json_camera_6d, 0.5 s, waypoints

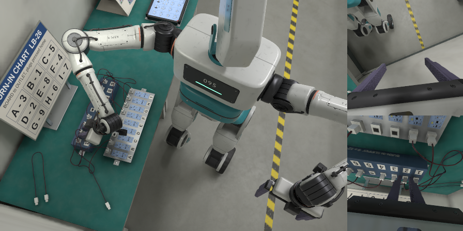R -377 69 1181, -62 16 77, -28 87 -40, 25. L 334 284 894, -2 42 91, 86 47 -20, 128. Base. Camera 1183, 2 -42 -91
{"right": {"position": [-0.377, 0.069, 1.181], "rotation": [0.735, 0.462, 0.496, -0.276, 0.872, -0.405], "gripper": 0.025}, "left": {"position": [0.334, 0.284, 0.894], "rotation": [0.508, -0.776, 0.374, 0.861, 0.467, -0.202], "gripper": 0.128}, "base": [0.000, 0.000, 0.000]}

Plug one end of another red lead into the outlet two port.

{"right": {"position": [-0.360, 0.064, 1.132], "rotation": [0.754, 0.434, 0.493, -0.232, 0.878, -0.419], "gripper": 0.025}, "left": {"position": [0.334, 0.284, 0.894], "rotation": [0.508, -0.776, 0.374, 0.861, 0.467, -0.202], "gripper": 0.128}, "base": [0.000, 0.000, 0.000]}
